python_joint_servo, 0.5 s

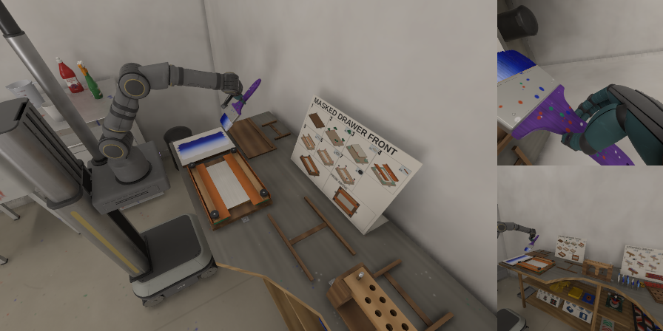R joints 16 28 8 82 54 57 -133, 606 41 189, 56 7 -83, 3 99 10, 27, tips 14 20 104, 17 59 105, 4 60 105. Torso joints 512. Base. Camera 228 -822 703, 29 65 -71, 89 -45 -5
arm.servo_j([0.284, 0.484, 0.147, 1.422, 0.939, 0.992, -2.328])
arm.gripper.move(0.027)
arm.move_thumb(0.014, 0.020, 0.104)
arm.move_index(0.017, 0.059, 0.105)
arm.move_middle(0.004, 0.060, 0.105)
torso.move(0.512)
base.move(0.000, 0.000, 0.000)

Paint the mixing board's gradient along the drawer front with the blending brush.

arm.servo_j([0.213, 0.335, 0.097, 1.573, 0.930, 0.697, -2.077])
arm.gripper.move(0.012)
arm.move_thumb(0.016, 0.048, 0.093)
arm.move_index(0.017, 0.041, 0.099)
arm.move_middle(0.004, 0.051, 0.102)
